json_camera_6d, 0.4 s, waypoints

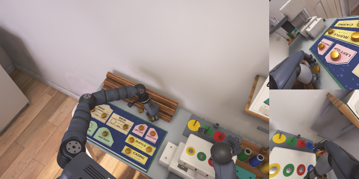R 378 262 990, 2 55 83, 80 -51 32, 96, tips 15 -12 123, 21 106 124, 4 106 125, -13 107 122, -28 104 102. L 102 180 1445, 4 57 82, -71 -56 42, 22, tips 15 -28 124, 24 -65 126, 6 -65 125, -10 -40 65, -21 -39 59. Camera 2085, -2 -55 -83
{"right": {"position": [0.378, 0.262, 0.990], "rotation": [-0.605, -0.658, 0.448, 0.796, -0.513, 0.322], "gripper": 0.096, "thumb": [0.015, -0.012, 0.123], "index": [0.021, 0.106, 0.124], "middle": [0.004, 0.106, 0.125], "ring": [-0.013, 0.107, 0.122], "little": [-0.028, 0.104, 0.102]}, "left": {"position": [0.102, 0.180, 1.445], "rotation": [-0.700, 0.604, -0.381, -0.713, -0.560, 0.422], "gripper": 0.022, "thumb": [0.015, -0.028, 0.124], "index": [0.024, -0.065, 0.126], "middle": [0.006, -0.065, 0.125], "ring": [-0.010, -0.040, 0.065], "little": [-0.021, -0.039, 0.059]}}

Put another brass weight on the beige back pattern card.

{"right": {"position": [0.378, 0.262, 0.990], "rotation": [-0.605, -0.658, 0.448, 0.796, -0.513, 0.322], "gripper": 0.096, "thumb": [0.015, -0.012, 0.123], "index": [0.021, 0.106, 0.124], "middle": [0.004, 0.106, 0.125], "ring": [-0.013, 0.107, 0.122], "little": [-0.028, 0.104, 0.102]}, "left": {"position": [0.084, 0.164, 1.420], "rotation": [-0.700, 0.604, -0.382, -0.713, -0.560, 0.422], "gripper": 0.007, "thumb": [0.016, -0.039, 0.122], "index": [0.023, -0.061, 0.125], "middle": [0.006, -0.059, 0.123], "ring": [-0.010, -0.040, 0.061], "little": [-0.020, -0.040, 0.055]}}
